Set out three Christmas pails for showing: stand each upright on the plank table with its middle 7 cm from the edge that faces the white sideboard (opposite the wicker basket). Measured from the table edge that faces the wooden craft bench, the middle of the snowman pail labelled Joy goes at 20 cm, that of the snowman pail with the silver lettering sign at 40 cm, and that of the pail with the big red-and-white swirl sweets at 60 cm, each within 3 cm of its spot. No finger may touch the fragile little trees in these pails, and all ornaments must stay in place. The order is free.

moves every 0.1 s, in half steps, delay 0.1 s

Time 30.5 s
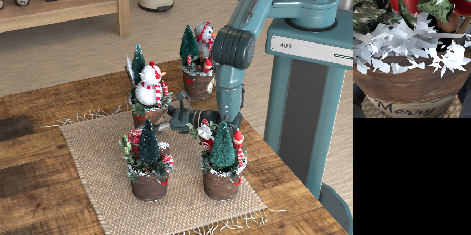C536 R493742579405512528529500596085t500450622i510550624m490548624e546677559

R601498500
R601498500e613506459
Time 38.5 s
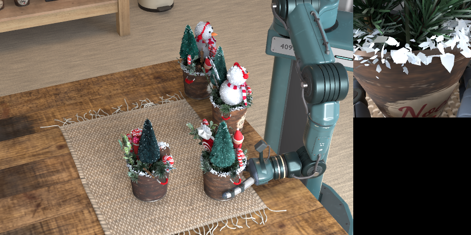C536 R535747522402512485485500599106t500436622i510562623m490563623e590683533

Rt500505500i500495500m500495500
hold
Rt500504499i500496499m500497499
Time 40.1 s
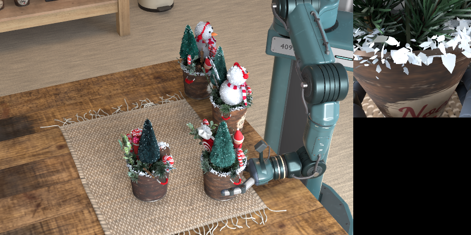C536 R535747522402512485485500599086t500449623i510550623m490548624e590683533

Ri500473500m500473499
hold
R499490502
R499480502
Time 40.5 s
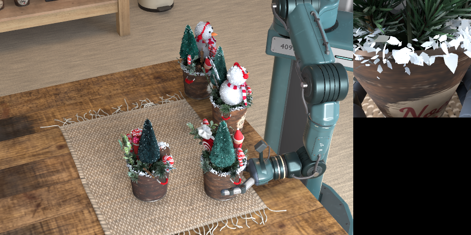C536 R535747522402512485485500599085t500449623i510550623m490548624e590682532

R501474503
R501472503
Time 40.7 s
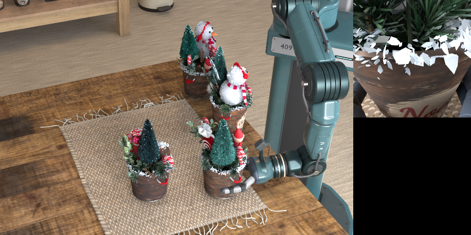C536 R535745522402512485485500599085t500450623i510550623m490548624e590679532

R499480502
hold
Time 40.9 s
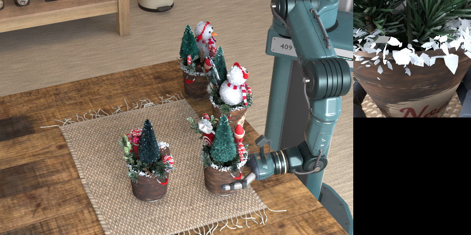C536 R535742522402512485485500599085t500450623i510550623m490548624e591678531

hold
hold
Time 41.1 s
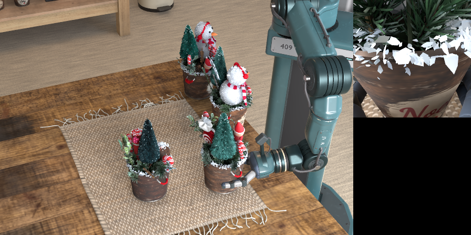C536 R535742522402512485485500599085t500450623i510550623m490548624e590677531

R510498512
R523498521
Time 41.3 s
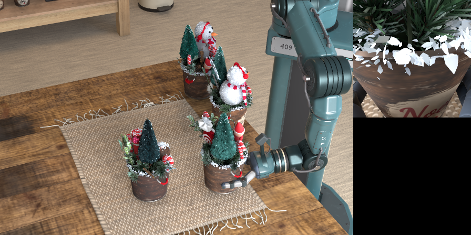C536 R536742523402512485485500599085t500450623i510550623m490548624e592677531

R536498530
R547500540
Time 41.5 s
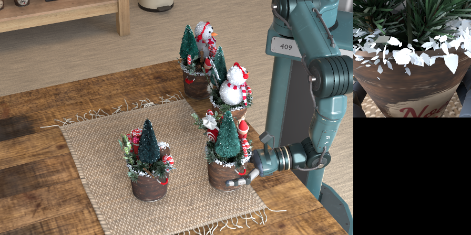C536 R540741526402512485485500599085t500450623i510550623m490548624e596677531

R557500547e573504520
R566498552
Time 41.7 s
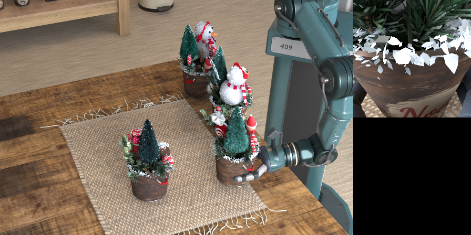C536 R546742531402512485485500599085t500450623i510550623m490548624e605678533

R566502555
R564506551
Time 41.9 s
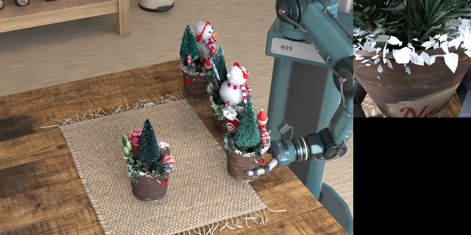C536 R554742536402512485485500599085t500450623i510550623m490548624e615679537

R552512543
R537516533
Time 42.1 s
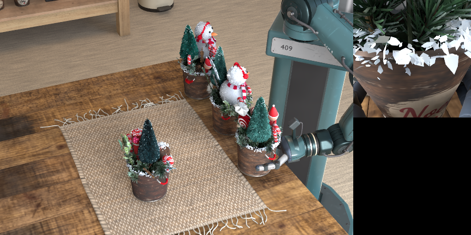C536 R560743541402512485484500599085t500450623i510550623m490548624e624681540

R521516520
R509514509
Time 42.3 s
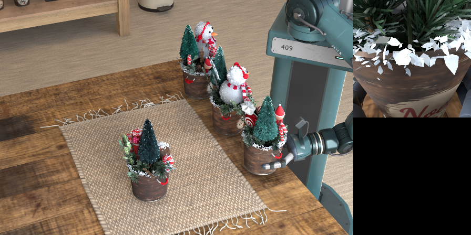C536 R563745543402512485485500599085t500450623i510550623m490548624e627683543

R502512505
R498510504
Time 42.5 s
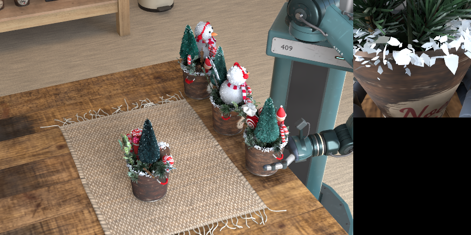C536 R563747544402512485485500599085t500450623i510550623m490548624e628684543

R499506502
R499504502t500524500i500479501m500479500
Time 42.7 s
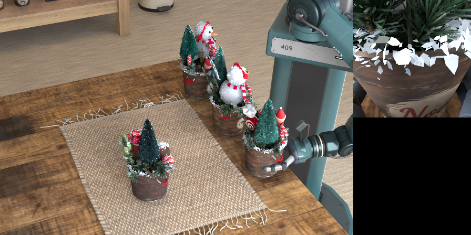C536 R563747544402512485485500599085t500450623i510550623m490548624e627685543

Rt500508501i500493501m500493501
Rt500499500i500501500m500501500
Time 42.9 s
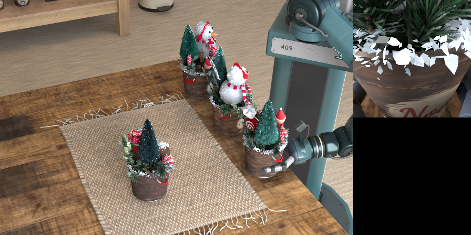C536 R563748544402512485485500599087t500448622i510550623m490549624e627685543

Rt500498500i500502500m500502500
Rt500498500i500503500m500503500
Rt500497500i500504500m500504500
Rt500491501i500510500m500512500
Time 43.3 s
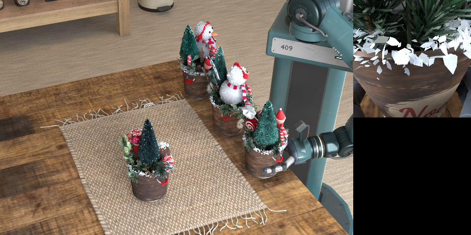C536 R563748544402512485485500599092t500446622i510553623m490551623e627685543

Rt500491500
hold
